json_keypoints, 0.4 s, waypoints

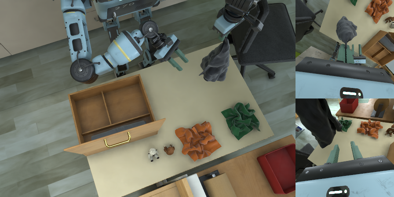R 468 87 1005, 69 49 -53, 58 -82 0, 37. L 499 204 1199, 0 1 -100, 34 -94 -1, 2. Base. Camera 902 -242 2017, -31 13 -94, 35 94 1
{"right": {"points": [384.8, 27.8, 1067.6, 451.6, 110.2, 1004.6, 484.6, 63.5, 1004.6]}, "left": {"points": [498.4, 202.7, 1319.0, 502.5, 193.8, 1198.9, 495.0, 214.5, 1199.1]}, "base": [0.0, 0.0, 0.000]}

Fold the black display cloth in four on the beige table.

{"right": {"points": [425.0, 4.2, 1075.1, 466.6, 101.6, 1012.0, 511.2, 65.8, 1012.0]}, "left": {"points": [498.8, 203.1, 1318.6, 502.4, 195.2, 1198.5, 495.6, 214.0, 1198.7]}, "base": [0.1, 0.0, 0.000]}
